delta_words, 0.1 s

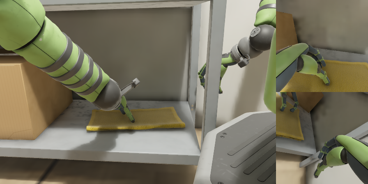R 280 266 840, 0 94 35, -81 -21 55, 37, tips 15 14 147, 23 66 144, 6 67 143. L -43 327 747, 37 81 46, 46 27 -85, 37, tips 15 -15 147, 23 -67 143, 6 -67 143. Camera 498, -1 31 95, 100 3 0

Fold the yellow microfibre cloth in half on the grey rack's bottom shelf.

R left 11 down 2 away 1 ccw 5 close 5t500501500i500499500m500499500 L left 13 up 8 away 7 cw 1 tipright 2 close 4t500496501i500501500m500501500
